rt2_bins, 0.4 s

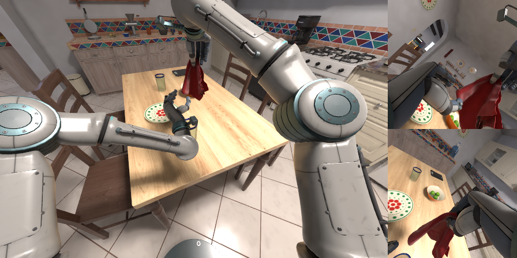R 676 -24 379, 18 -3 -98, 96 -19 18, 0, tips 17 43 119, 21 58 122, 4 58 122, -12 53 120, -28 55 107. L 609 32 274, 92 -38 13, -33 -90 -28, 42, tips 15 -19 122, 21 -76 123, 4 -76 123, -13 -77 119, -27 -77 107. Camera 132 -3 539, 73 -3 -69, -4 -100 0

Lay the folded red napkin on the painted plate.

0 128 128 128 128 128 128 254 128 128 128 128 128 128 128 128 128 128 128 128 128 128 128 147 123 132 128 128 128 141 128 128 128 128 128 128 128 128 128 128 128 128 128 128 128
